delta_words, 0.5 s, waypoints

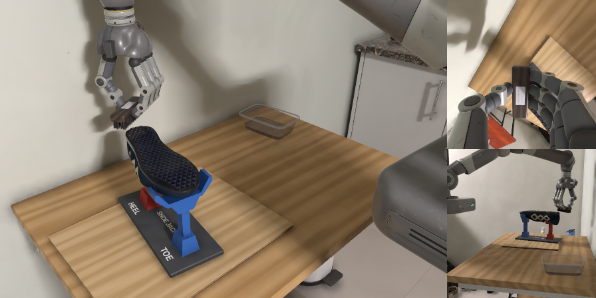R -211 348 833, 0 100 0, 97 0 -24, 28, tips 0 -28 176, 30 22 178, 0 23 177, -30 24 177. Base. Camera 588, 0 49 87, 100 1 0

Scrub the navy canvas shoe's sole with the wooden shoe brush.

R right 48 down 4 near 79 tipaway 0 close 15t500523492i500486495m500485494r500490497 B500500500
